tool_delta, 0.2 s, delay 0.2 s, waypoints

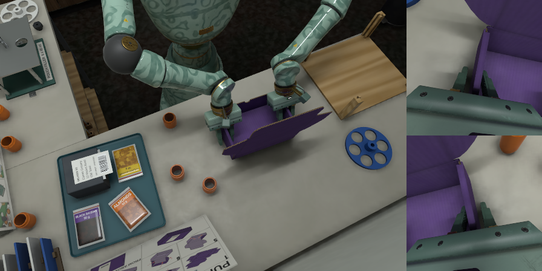R 85 885 372, 15 88 -44, -94 -1 -34, 30. L 298 885 447, 20 88 -44, -94 4 -34, 30. Camera 907, 1 92 40, 100 -1 0

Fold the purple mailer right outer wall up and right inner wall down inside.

R519508435503491499512 L517498439498493498510
